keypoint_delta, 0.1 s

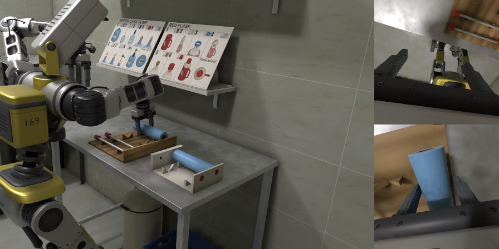R -170 535 1510, 10 99 10, 69 -14 71, 65. L -449 292 1413, 0 100 0, 76 0 -65, 110. Base. Camera 573, 2 31 95, 100 -6 0

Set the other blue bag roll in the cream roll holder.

R500500500528495529473505471
